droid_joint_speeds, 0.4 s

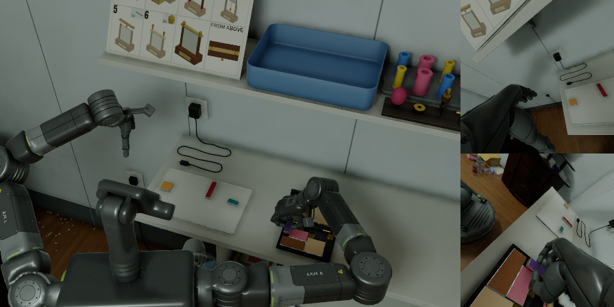R joints 98 91 -90 106 114 -67 -62, 403 -420 22, 4 -13 -99, 35 93 -11, 6, tips 18 32 106, 18 61 108, 7 45 63, -10 43 56, -22 42 51. L joints 128 23 -74 93 82 -103 68, 503 48 323, 0 0 -100, -100 0 0, 96, tips 15 12 123, 21 -106 124, 4 -106 125, -13 -107 122, -28 -104 102. Torso joints 173. Camera -554 -212 1255, 73 -2 -69, -3 -100 -1

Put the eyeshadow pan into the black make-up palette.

[-0.02, 0.01, -0.01, 0.04, -0.03, 0.05, -0.01, 1.00, 0.000, 0.000, 0.000, 0.000, 0.000, 0.000, 0.000, 0.000, 0.000, 0.000, 0.000, 0.000, 0.000, 0.000, 0.000, 0.00, 0.00, 0.00, 0.00, 0.00, 0.00, 0.00, 0.00, 0.000, 0.000, 0.000, 0.000, 0.000, 0.000, 0.000, 0.000, 0.000, 0.000, 0.000, 0.000, 0.000, 0.000, 0.000, 0.000]
